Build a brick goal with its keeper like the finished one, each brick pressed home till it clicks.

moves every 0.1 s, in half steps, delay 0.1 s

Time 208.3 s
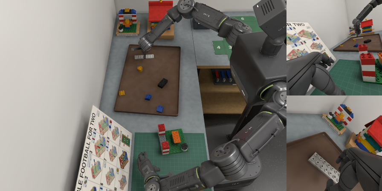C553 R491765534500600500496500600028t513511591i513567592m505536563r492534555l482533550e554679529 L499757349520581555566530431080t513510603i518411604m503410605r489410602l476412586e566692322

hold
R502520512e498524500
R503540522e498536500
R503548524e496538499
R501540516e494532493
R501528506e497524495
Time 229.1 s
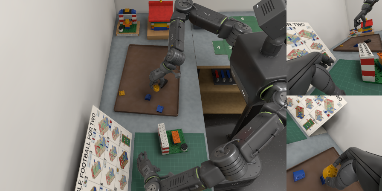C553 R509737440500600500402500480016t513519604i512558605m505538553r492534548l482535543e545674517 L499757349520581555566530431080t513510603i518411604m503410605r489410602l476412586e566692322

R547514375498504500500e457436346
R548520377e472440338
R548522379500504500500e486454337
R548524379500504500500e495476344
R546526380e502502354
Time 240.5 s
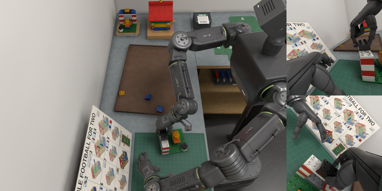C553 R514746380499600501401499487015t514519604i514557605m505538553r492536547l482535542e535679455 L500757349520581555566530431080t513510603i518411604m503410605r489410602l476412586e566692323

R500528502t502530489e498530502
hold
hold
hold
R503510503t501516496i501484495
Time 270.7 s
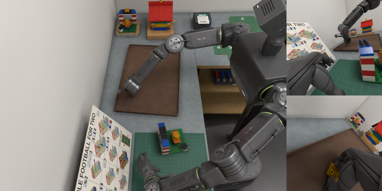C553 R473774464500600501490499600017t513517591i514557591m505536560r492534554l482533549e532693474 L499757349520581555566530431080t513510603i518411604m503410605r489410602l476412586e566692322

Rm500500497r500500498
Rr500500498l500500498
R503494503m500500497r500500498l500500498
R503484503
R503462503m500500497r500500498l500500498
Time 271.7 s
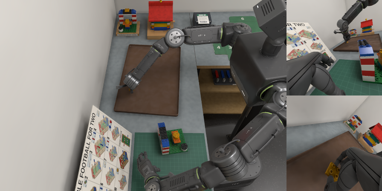C553 R473765464500600500490500600016t514518592i514557592m505537553r492534548l482534544e532685476 L499757349520581555566530431080t513510603i518411604m503410605r489410602l476412586e566692322

hold
R515484476498488500500r499501499l500501499
R528468451498478500500
R537456433500466500500
R540454428500460500500e504444489
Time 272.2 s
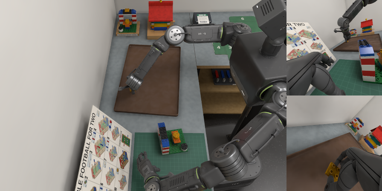C553 R476761457500600500479500598016t514518592i514557592m505537553r491535547l482535543e532679476 L499757349520581555566530431080t513510603i518411604m503410605r489410602l476412586e566692322

R539454426500456500500r500501499
R539454426500456500500
R539456426500454498500
R540456428500454498500
R540456428500456498500e510460481
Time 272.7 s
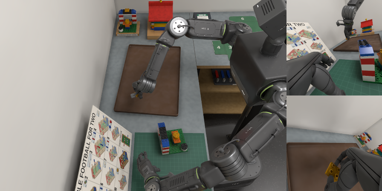C553 R484751440500600500447500585016t514518592i514557592m505537553r491536547l482535543e534667474 L499757349520581555566530431080t513510603i518411604m503410605r489410602l476412586e566692323

R538458427500456500500e511462477
R539462424500456500500e511468475
R539464424500456500500e511472475
R541468422498456498500e511474475
R541472422498456498500
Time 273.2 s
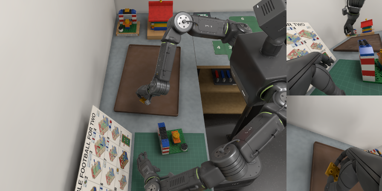C553 R493743423500600501421499562016t514518592i514557592m505537553r491536547l482535543e537659468 L499757349520581555566530431080t513510603i518411604m503410605r489410602l476412586e566692322

R543476421498454500500
R543480421500454500500
R542484419500454500500
R542486419500456500500e509494465
R542488419498456500500e509496463
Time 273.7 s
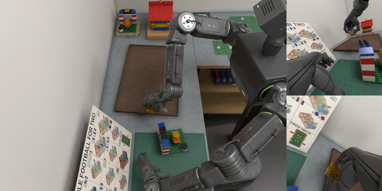C553 R501739407500600501406500534016t514518592i514557592m505537553r491536547l482535543e538657463 L499757349520581555566530431080t513510603i518411604m503410605r489410602l476412586e566692322

R544490419498456500500e504508471
R544492417498454498500e494528481
R542494419500456498500e487546486
R539504424500458500500e485560485
R536518431498462500500e485570485
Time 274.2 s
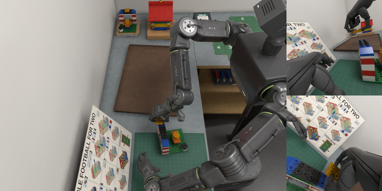C553 R510737388500600501400500500016t514518592i514557592m505537553r491536547l482535543e539660457 L499757349520581555566530431080t513510603i518411604m503410605r489410602l476412586e566691323

R526532451498474500500e486572491
R515536476t499515493i503482490e487568497
R507528494e492548500
hold
R500504502498500500500
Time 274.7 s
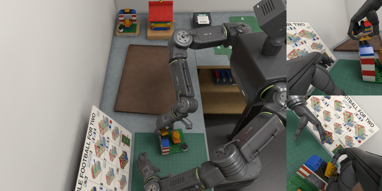C553 R515744380500600501401500486015t510519591i523556592m505537553r491536547l482535543e536673455 L499757349520581555566530431080t513510603i518411604m503410605r489410602l476412586e566691323

Rt505514494i494484491
hold
Rt507514493
hold
R501498504
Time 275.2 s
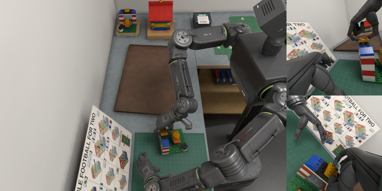C553 R514744380500600500401500486016t512519592i517557593m505537553r491536547l482535543e536674455 L499757349520581555566530431080t513510603i518411604m503410605r489410602l476412586e566692322

hold
R501498504
hold
hold
R501500506491500496500
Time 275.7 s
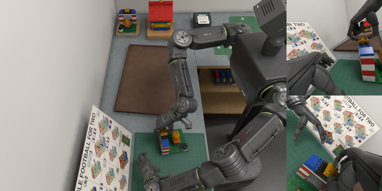C553 R514744380500600500401500486016t514519592i517557593m505537553r491536547l482535543e536674455 L499757349520581555566530431080t513510603i518411604m503410605r489410602l476412586e566692322

R500500508484502493500
R500502508484502493500
R499506506
R501506504
hold
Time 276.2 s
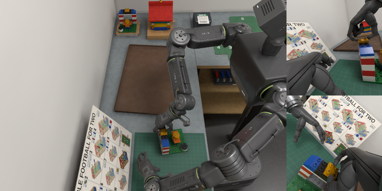C553 R514745380504600492401503486016t515519592i517557593m505537553r491536547l482535543e534676460 L499757349520581555566530431080t513510603i518411604m503410605r489410602l476412586e566692322

hold
hold
Rt502516492i501482489
R501504504
R503510503i501481489
R503516503
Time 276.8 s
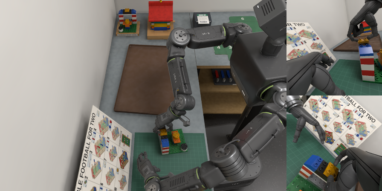C553 R514745380504600492401503486016t514519592i516557593m505537553r491536547l482535543e534676460 L499757349520581555566530431080t513510603i518411604m503410605r489410602l476412586e566692322

R503520503
R504522501
hold
Rt500516493
hold
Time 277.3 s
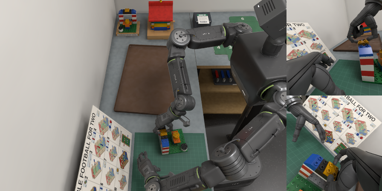C553 R514746381503600491401502487016t516519590i519558592m505537553r491536547l482535543e534677460 L500757349520581555566530431080t513510603i518411604m503410605r489410602l476412586e566692323

hold
R502508500t500509498i498489496
R500500500t501500500i500499500
R500496502t500499500i500501500
R500494502t501498500i501502500
R502490502t500497499i501503500
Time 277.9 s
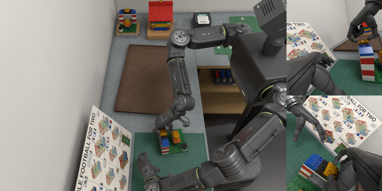C553 R514746381504600492401503487017t515518591i518559592m505537553r491536547l482535543e534677460 L499757349520581555566530431080t513510603i518411604m503410605r489410602l476412586e566692323

R505480503t500497500i501503500
R508454509t497492500i498509500m500499504r500498502l501498502e502468510
R516430517t498488506i497514505m500500505r500498505l500499504e507436515
R542418542t498489507i496513507m500500505r500499504e511412534
R569424567t499493505i496508505m500500505r500500503l500500502e519396551
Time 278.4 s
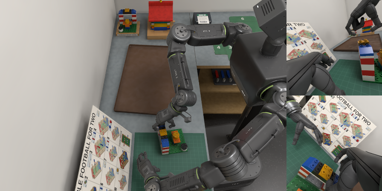C553 R517735383503600492401502487036t513506595i516573597m505537558r492534551l482533546e535667463 L499757349520581555566530431080t513510603i518411604m503410605r489410602l476412586e566691322

R581440581t499497502m500500504r500500502l500500501e522408557
R576456578i498500500m500500503l500500501e525422548
R550474553m500500502r500500502l500500501e517452531
Rl501500501
R508498509r500500502l501500501
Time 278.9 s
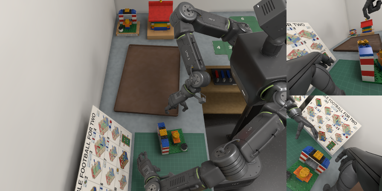C553 R530726396503600491401502487040t512503597i513576598m505537562r492534553l482533547e539652472 L500757349520581555566530431080t513510603i518411604m503410605r489410602l476412586e566692323

Rr500500502l500500501
Rl500500501
Rl500500501
hold
Rl500500501
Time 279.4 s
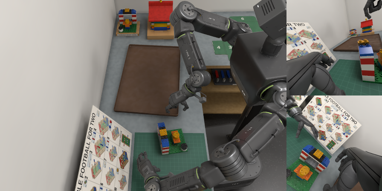C553 R530726397504600492401503487040t512503597i513576598m505537562r492534555l482533549e539652472 L499757349520581555566530431080t513510603i518411604m503410605r489410602l476412586e566692323

hold
hold
hold
hold
hold
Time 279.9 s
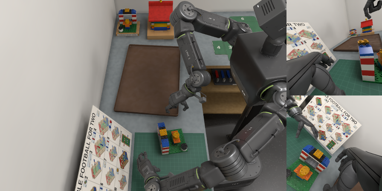C553 R530726397504600492401503487040t512503597i513576598m505537562r492534555l482533550e539652472 L499757349520581555566530431080t513510603i518411604m503410605r489410602l476412586e566692323

done
